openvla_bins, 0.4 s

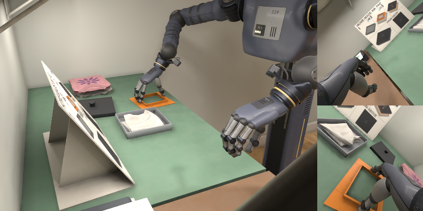R -35 -36 1248, 2 92 40, -87 21 -44, 96, tips 15 -17 121, 21 104 125, 4 104 125, -13 103 121, -28 101 104. L 190 97 647, -15 92 36, 97 6 23, 35, tips 15 -22 124, 21 -72 126, 4 -72 125, -13 -73 122, -28 -74 109. Camera 483, -2 -92 -40

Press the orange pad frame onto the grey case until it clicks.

128 128 128 128 128 128 237 128 141 130 128 123 129 128 128 127 128 127 129 128 128 128 128 128 128 128 128 128 93 128 128 128 128 128 128 128 128 128 128 128 128 128 128 128
